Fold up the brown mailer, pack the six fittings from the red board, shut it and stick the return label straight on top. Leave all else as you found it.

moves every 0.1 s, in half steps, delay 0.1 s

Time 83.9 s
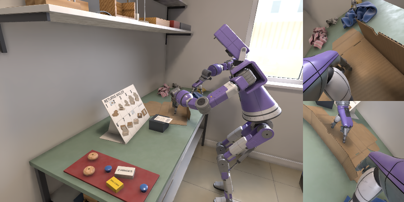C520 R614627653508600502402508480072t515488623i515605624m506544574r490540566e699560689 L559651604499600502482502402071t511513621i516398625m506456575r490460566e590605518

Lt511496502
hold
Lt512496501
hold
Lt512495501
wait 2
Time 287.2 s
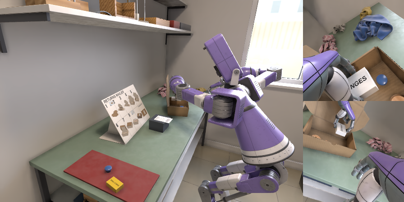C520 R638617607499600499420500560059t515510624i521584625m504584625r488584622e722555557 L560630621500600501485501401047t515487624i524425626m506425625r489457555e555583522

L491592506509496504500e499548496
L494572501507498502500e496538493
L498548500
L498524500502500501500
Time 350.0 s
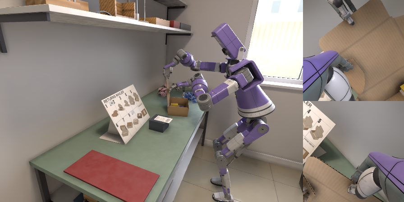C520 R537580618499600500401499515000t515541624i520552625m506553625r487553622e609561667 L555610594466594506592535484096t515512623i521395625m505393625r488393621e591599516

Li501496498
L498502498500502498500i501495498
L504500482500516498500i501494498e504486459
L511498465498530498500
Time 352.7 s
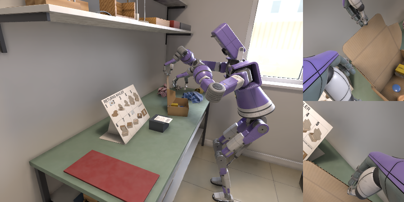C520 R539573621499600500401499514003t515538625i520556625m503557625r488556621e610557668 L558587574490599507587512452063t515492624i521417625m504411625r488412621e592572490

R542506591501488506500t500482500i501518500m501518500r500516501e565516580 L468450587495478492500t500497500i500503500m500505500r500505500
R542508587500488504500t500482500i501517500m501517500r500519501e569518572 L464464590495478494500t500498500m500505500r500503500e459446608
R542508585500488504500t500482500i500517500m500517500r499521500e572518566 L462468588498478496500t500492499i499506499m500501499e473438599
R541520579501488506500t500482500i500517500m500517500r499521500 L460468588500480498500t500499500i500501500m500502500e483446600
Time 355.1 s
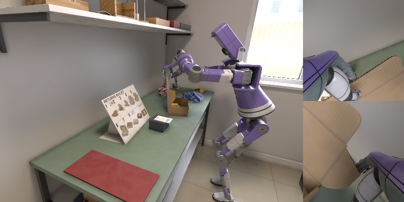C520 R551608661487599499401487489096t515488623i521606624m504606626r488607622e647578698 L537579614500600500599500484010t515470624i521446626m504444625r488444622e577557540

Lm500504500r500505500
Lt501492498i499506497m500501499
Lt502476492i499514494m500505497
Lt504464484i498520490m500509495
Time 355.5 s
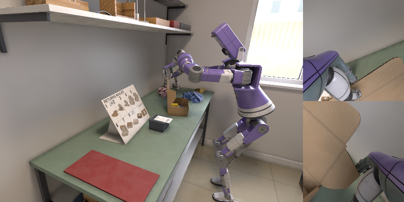C520 R551608661487599499401487489096t515488623i521606624m504606626r488607622e647578698 L537579614500600500599500484002t515467623i521452625m504448624r488449622e577557540

Lt504465482i497522488r500504500
L500504502t504467483i495525487m501508496r501506497
L500512500t504467483i496526485m502509495r501507496
L502516500r501507496
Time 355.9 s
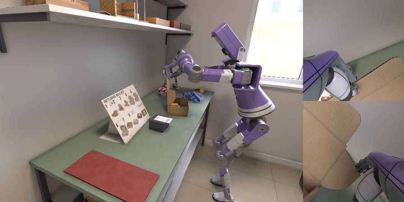C520 R551608661487599499401487489096t515488623i521606624m504606626r488607622e647578697 L537580614500600500599500484000t515463623i521452625m504450623r488450622e577557540

L500516500i497525486m500508496r501505498
L500516500
hold
hold
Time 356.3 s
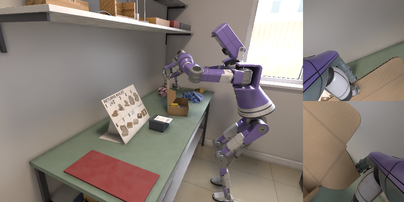C520 R551608661487599499401487489096t515488623i521606624m504606626r488607622e647578697 L537580614499600501599501484000t515463623i521452625m503451623r488451622e577558540

hold
R520500502500496502500
R540498502498490504500
R553498505499480508500
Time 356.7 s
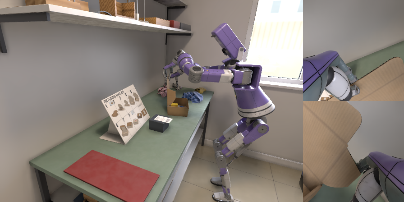C520 R556608661485599498402485486096t515488623i521606624m504606626r488607622e652577700 L537580614499600501599501484000t515463623i521452625m502451623r488451622e577558540

R554500503497472510500e573474526
R555504489495468512500
R548504474495468512500
R536504457497480510500
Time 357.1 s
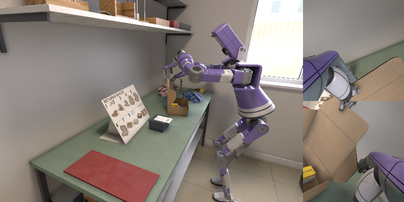C520 R567608659477597492409476466096t515488623i520608623m504606626r488607622e666573704 L537580614500600501599501484000t515463623i521452625m502451623r488451622e577558540

R521502448497494506500i502497501
R507504443496500504500
R497504444498504504500 Lm503509495
R494504450498514504500
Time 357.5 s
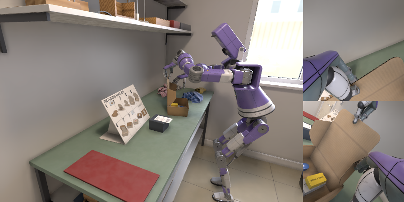C520 R569608648473596490411471466096t515487623i520604624m504606626r488607622e665575703 L537580614500600501599501484000t515463623i521452625m504451623r488451622e577557540

R490504459498522502500i503501500
R489502463498526502500 Lm498507497r500505497
R489502465500528502500
R485502469500526504500i502502499
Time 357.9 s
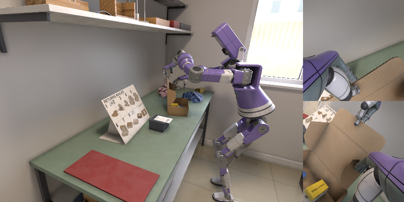C520 R568609640470595494406469483096t515487623i521603625m504606626r488607622e658583700 L537580614499600501599501484000t515463623i521452625m505451624r488451621e577557540

R482502474500526504500i502503499 Lm499508495
R482502476500524502500i502504498
R482502474500524502500e449526468
R478502474500528502500i501502499
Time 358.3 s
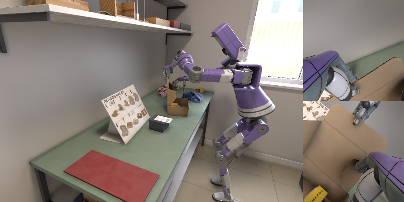C520 R565610634467595499405467500096t515487623i522604624m504606626r488607622e649590693 L537580614499600501599501484000t515463623i521452625m502451623r487451621e577558540

R474502476500530502500i500499500
R480502484500520502500i499497501
Ri499496502
Ri499495502
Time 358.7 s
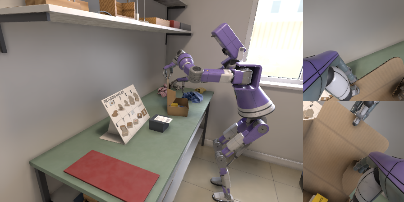C520 R561610631466594504407466513096t515487623i522601625m504606626r488607622e641594687 L537580614499600501599501484000t515463623i521452625m502451623r487451621e577558540

Ri500497501
Ri500501499 Lt506466483i497526485m503509495
Ri500506498
Ri500507498m501502499
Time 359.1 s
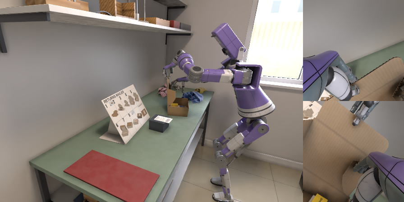C520 R561610631466594504407466513096t515487623i521600625m504605626r488607622e641594687 L537580614499600501599501484000t515463623i521452625m507451623r487451621e577558540

Ri500506499 L500516500m498507496
Ri500506499
Ri500505498
Ri500505498
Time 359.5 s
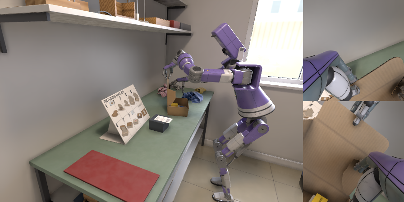C520 R561610631466594504407466513096t515487623i521603625m505607625r488607622e641594687 L537580614499600501599501484000t515463623i521452625m504451623r487451621e577558540

Rm499500500 Lm500509495
Ri500506497
R498500502500498500500i500507497
R509500515502484498500
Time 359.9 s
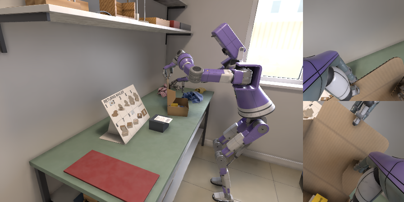C520 R561610631466594504407466512096t515487623i521603625m504607625r488607622e641594687 L537580614499600501599501484000t515463623i521452625m502451623r487451621e577558540

R523498530502470496500i500508497
R528496542500462496500
R524498544500462496500
R518498547500462496500
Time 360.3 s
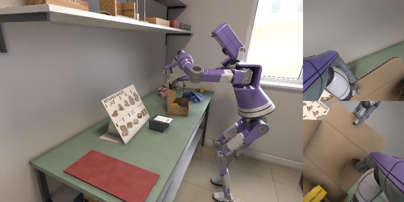C520 R567609638469595497406469489096t515487623i521609623m504607625r488607622e655585698 L537580614499600501599501484000t515463623i521452625m502451623r487451621e577558540

R515496555499462494500
R510496571499466494500i501500500
R505496582499472494500i500498501
R501496556500484496500i500496501
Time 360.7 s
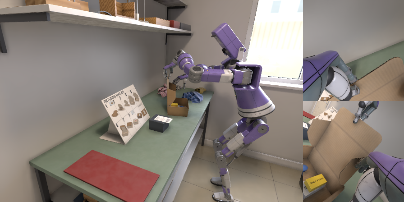C520 R569609650474596491410472468096t515488623i521610623m504607625r488607622e665576703 L537580614499600501599501484000t515463623i521452625m502451623r487451621e577558540

R498498522i500497501
Lt505467483m503510495
hold
hold
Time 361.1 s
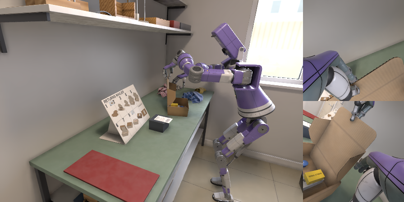C520 R569608655475596490411473463096t515488623i521606624m504607625r488607622e668573704 L537580614499600501599501484000t515463623i521452625m502451624r487451621e577558540

hold
R503454506 L504516498499500510500
R503412512500502498500t500503501i500492502m500496501r500497500 L510518497502500522500
R493406507501508490500t500508501i500487501m500490500r500492500 L514518497504500526500
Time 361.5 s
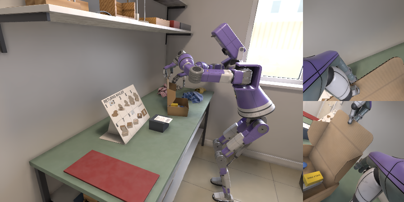C520 R570599656475596490411473464096t515488623i521604624m504606625r488606622e668570705 L537580614491600502598509484000t515463623i521452625m502451624r487451621e577559538

R476420498502514480500t500511501i500485501m500487500r500488500e429486490 L514520497503500528500m503510493r501504498e500514476
R463446489503518472500t500512501i500495500m500488500r500489500 L510522499503498528500
R456468484503520468500t500505500i500496500m500494500r500496500 L510522499502498526500
R456480482503520468500t500505500m500495500r500495500 L518524496502500524500
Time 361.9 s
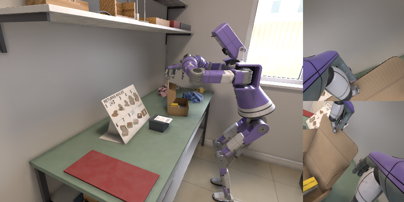C520 R565587655490599493404489473077t515500625i521592625m504593625r488594622e656568702 L539580614473596505595528485000t515463623i521452625m503451623r487450621e577560534

R456482482503520470500t500504500m500499500 L524524496502500522500t505466482i497523487m501508496
R456482482505522469500t501517500i500491500m500495500 L526526496502500520500
R456484482505522469500t500502500i500499500m500499500 L526526496502500522500
R456484482505520469500t500498500i500502500 L524528496502500524500
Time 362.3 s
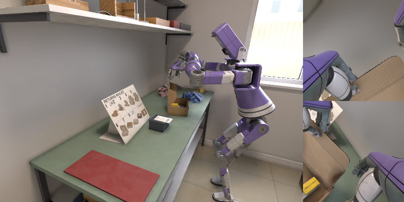C520 R556582651515599495402515491060t516511625i521585625m504588625r488590622e631563691 L544580613454589508588546486000t515462622i521451625m502450624r487449622e577563532

R454486482505520469500 L520530496502498526500e502518498
R454486480503520470500 L516530497502498526500e500516496
R456490476503520470500 L514530497502500526500e502518500
R456500460505520471500 L510530497504500526500e502520500
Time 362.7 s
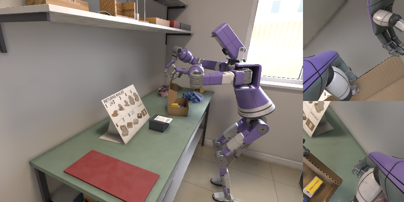C520 R548579646538592493408538506069t515505625i521589625m504589625r488590622e615555676 L548581612437577510576564488000t515462622i521451625m502450624r487449622e577565531

R457510442506516475500 L508530497504500526500
R465530421503510486500 L508532497502500526500
R476538416502504496500 L506530497502498524500
R489532445 L504530500504498524500
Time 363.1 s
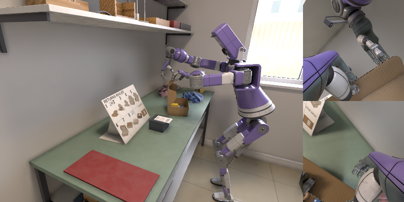C520 R542584630548587492414549514069t515505625i521589625m504589625r488590622e605553659 L550584612423563512562578490000t515462622i521451625m502450624r487449621e577569532

R494512480 L502528500504500522500
L502530500502500522500
L500530500502500522500
L500538500504500524500e510546503
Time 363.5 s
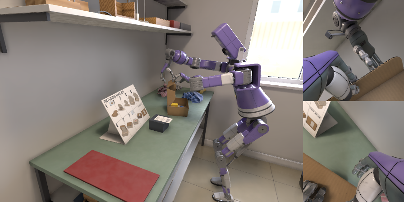C520 R541585628548587492414548514069t515505625i521589625m504589625r488590622e604554657 L551587612414549514549587492000t515462622i521451625m502450624r487450621e578572533

L500548500504500524500e516564501
L498554500504500522500e520566500
L498552500502500518500e520558498
L498538500501500510500t505464481i497523488r501503499
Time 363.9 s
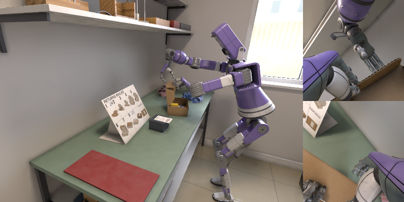C520 R541585628548588492414548514069t515505625i521589625m504589625r488590622e604554657 L550595612406531515531595495000t515464623i521451625m502449624r487451621e582585533

hold
L498518500
hold
hold
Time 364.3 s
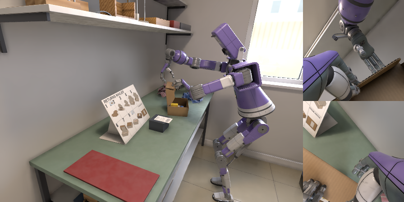C520 R541585628548588492414548514069t515505625i521589625m504589625r488590622e604554657 L550596612405528516527596496000t515464623i521450625m502448624r488450621e582587533

R498520496500500496500t500501500i500498500m500498500r500498500
R495540492499500494500t500507500i500492500m500492500r500493500
R495548490497500492500t500511500i500488500m500488500r500488500e497514492
R495544490t500510500i500488500m500488500r500488500e497514494
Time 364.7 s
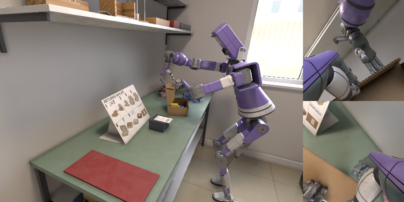C520 R541592626551586492416552514056t515510625i521582625m504582625r488583622e604556656 L550596612405528516527596496000t515464623i521450625m502448624r488450621e582587533

R497530494500500502500t500510500i500489500m500490500r500489500
R502518498503500508500t500508500i500495500m500495500r500495500 Lt503472488i498519491m502509496r500502499
R502510502503500512500t500503500i500496500m500497500r500496500 Lt501490497i499507498m501503499r500501500
R504508502501500512500t500503500i500500499m500501500 Lt500501500i500499500m500499500r500499500
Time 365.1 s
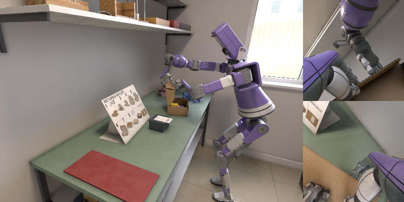C520 R541596626548587492414549514038t515520625i521573626m504573625r488574622e604558657 L550596612405528516527596496000t515464624i521450626m502448624r488450622e582586533

R502506500t500505499i500496499m500498500r500494500 Li500499500r500499500
Rt501512497i500492498m500496499 L504508498t500499499
Rt501516496i500489499m500494499r500496499 L535496483497502492500t500498499m500499500r500499500e510526475
Rt501509498i500494499m500497499r500497499 L563488466497506486500t500501499i500495500m499496500r500496500e522546450
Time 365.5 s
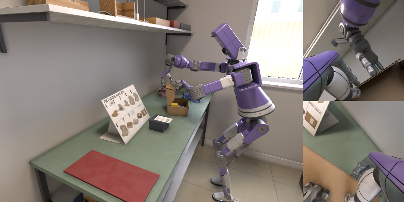C520 R541597626545589492412545514030t515524624i521569625m504570625r488569622e606560661 L553597611406531516531595494005t515468624i521450626m502447624r488449622e583589531

Rt500505499i500497500m500499500r500499500 L561488444494514480500t500507500i500483499m500489501r500486500e529542417
R502502500502500504500t500503500i500498500 L540498430492518477500t500513501i500479501m500485501r500482500e532522391
R514504497503500514500 L527506423494516480500i500482499m501489500r499486500
R528506496504500526500r500499500 L523508426499512486500t500505501m500492500r500492500
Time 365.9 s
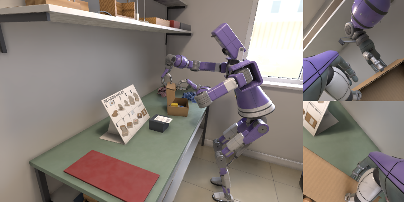C520 R542596625541591494410541515030t515523624i521568625m504569625r488568622e607561663 L564596597415546524544589486030t515477624i521432626m502433625r487432622e590594511

R538510495505500532500t501505499 L517508442502510500500m502496500r500496500
R540512494505500534500r500499500 L510510455507510511500t500499500
R546518494505500536500 L506512459509512515500
R553524491505500536500 L505510461507512513500e527480441
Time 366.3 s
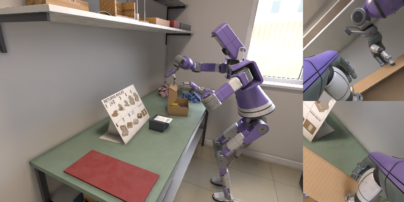C520 R550598624517599497403517516028t515525623i521567625m504569625r488567622e615566675 L567598586415541533539591486034t515478625i521428626m504429625r487428622e596592495

R561532490505500534500r500499500 L503506468502520504500e526460435
R563536490505500530500t501502500 L498502474497528492500
R559542491504500528500e539528533 L494500476495530484500
R557548491504500528500t500502500 L494502478494532482500
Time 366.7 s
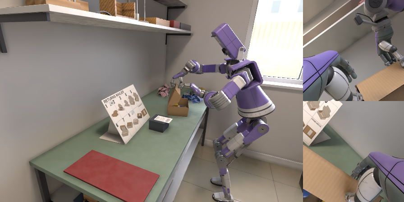C520 R561604623493600501402492516028t515525624i521567625m504569625r488567622e624572684 L567599581423544547538590479034t515478625i521428626m504429625r487428622e603581480

R551552491504500528500t500501500i500499500 L496502478494532482500
R547556492504500528500t500501500i500501500m500501500r500501500 L496500478496532482500
R541558492504500528500t500500499i500502500m500502500r500502500 L494500478497532484500
R536558495504500528500t500502499i500501500m500501500r500501500 L492502479492530483500
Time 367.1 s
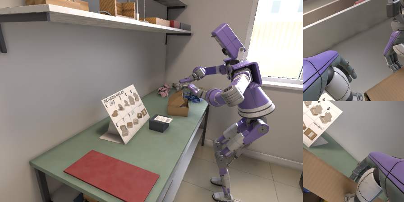C520 R571613621472596504405472515033t515522624i521569625m504570625r488568622e631581687 L567599577442554561543584467034t515478625i521428626m504429625r487428622e614570468

R530556495504502526500t500502500m500501500r500501500 L492504477486522479500
R524552496504500524500t501501500i500502500m500503500r500503500e526540498 L496502476482510476500
R518548496504500522500t501499500i500507500m500506500r500511500e524532498 L496502476478506474500
R512538499502500518500t501501500i500506500m500504500r500509500e520528496 L496502478478506474500
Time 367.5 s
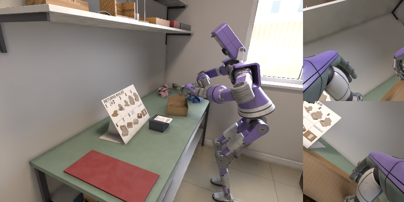C520 R576623620455589507412455514042t515518624i521574625m504575625r488573622e637590687 L567600572459570559552571452034t515478625i521428626m504429625r487428622e621563463

R506524499501500512500r500505500 L496500478480506476500
R502512500501500508500t501502500r500499500 L496500480480504478500
R500504500500500500500t501495500i500505500m500506500r500504500 L496500480482502482500
R502502500499500490500t501493500i500504500m501507500 L498504474482498484500
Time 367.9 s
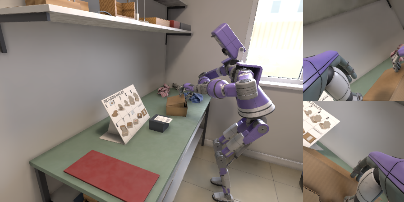C520 R577626620450586508415450514046t515517624i521578625m504578625r488578622e639593687 L567601567473583549560554441034t515478625i521428626m504429625r487428622e624559462

R504500500498500482500t500492500 L499506466481496486500
R506498497496500478500t499497500m500501500 L501508464481494488500
R508498499496500474500t499496500i499504500m500502500r500504500 L498508458479492490500
R512500499495500468500t500496500i499506500m500504500r500506500 L497510446475490490500
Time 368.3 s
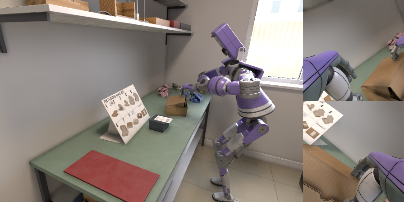C520 R578626620464593506408463515059t515510624i521584625m504585625r488582622e637590687 L566602559479591536567540438034t515478625i521428626m504429625r487428622e628559461

R516502497495500466500t500496500e486478501 L499510446477492492500
R518506496495500470500t500493500i500509499m500507500r500508500e488482501 L501506470488496497500
R518512496496500476500i500508499e494490501 L499502492
R514518499496500482500i500504500m500504500 L500500500
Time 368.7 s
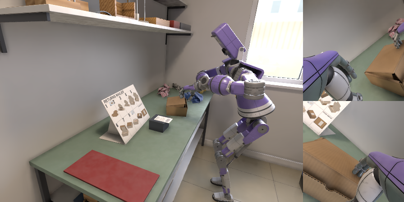C520 R582628619484599502403484516076t515503624i521594625m504595625r488592622e635587687 L566604551481595526570532437034t515478625i521428626m504429625r487428622e631559459

R508520499497500486500i500499501m499500501
R508524499499500490500m499497501
R506520499499500494500i500498500m499496501
R504518500500500496500m500495500
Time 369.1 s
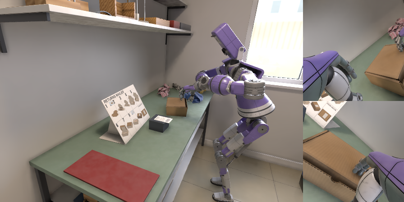C520 R584632619491600501402491516078t515502624i521593626m503596625r488593622e636588687 L566604551481595526571532437034t515478625i521428626m504429625r487428622e631559459

R502514500500500496500m500495500
hold
Rm501494501
R502508500
Rm501493501
Rm501493501
Rm501492501
R500494502498498496500t500506500i500494500r500496500
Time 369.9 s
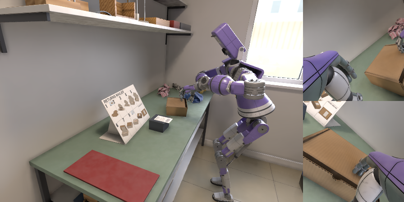C520 R584633619492600502402491516077t515502624i521592625m504595625r488593622e636589687 L566604551481595526571532437034t515478625i521428626m504429625r487428622e631559459

R497462508498492496500m500494500
R487442517500484496500t500506500i500494500m500495500
R480450528502472496500t500506500i500494500m500495500r500496500 L500500500
R473468537502466496500t500505500i500494500m500495500r500496500e536448541
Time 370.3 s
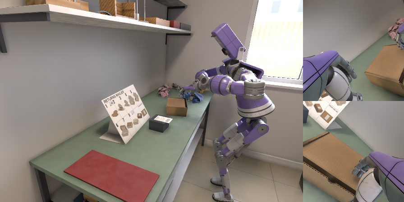C520 R583625621494600501400494507064t515508624i521586625m504588625r488589622e638581692 L566604551481595526570532437034t515478625i521428626m504429625r487428622e631559459

R472478541500464496500t500505500i500494500m500495500r500496500
R474480541500464498500t500504500i500495500m500495500r500496500
R474480541500464498500t500504500i500495500m500495500r500495500
R474482541500462498500t500504500i500495500m500495500r500495500
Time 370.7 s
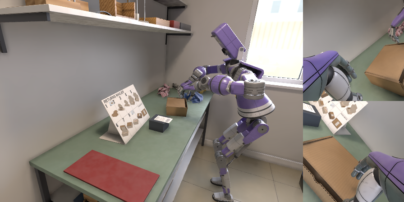C520 R577620630496600500402496480051t515513624i521579625m504581625r488584622e646573698 L566604551481595526571532437034t515478625i521428626m504429625r487428622e631559459

R473482539500464498500t500504500i500495500m500495500r500495500
R473482539502464498500t500504500i500495500m500495500r500495500
R471480539502462496500t500504500i500496500m500495500r500495500
R474482541500464496500i500496500m500495500r500494500
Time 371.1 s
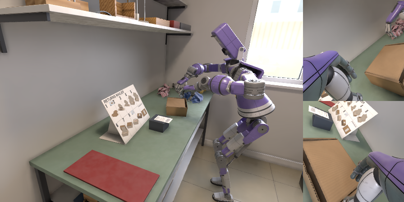C520 R572616637498600500409498458042t515517624i521573625m504576625r488578622e649569700 L566604551481595526571532437034t515478625i521428626m504429625r487428622e631559459

R472482541500464498500t500504500i500496500m500495500r500494500
R479486532500470498500i500496500m500495500r500494499
R489492515500484500500t500504500i500496500m500495500r500494500
Rt500504500i500496500m500495500r500494500
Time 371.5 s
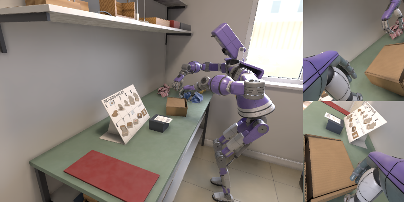C520 R567613645500600499423500437032t515522624i521568625m504569625r488571622e648567700 L566604551481595526571532437034t515478625i521428626m504429625r487428622e631559459

Rt500504500i500496500m500495500r500495500
Rt500504500i500496500m500495500r500494500
Rt500504500i500496500m500495500r500494500
Rt500504500i500496500m500495500r500495500
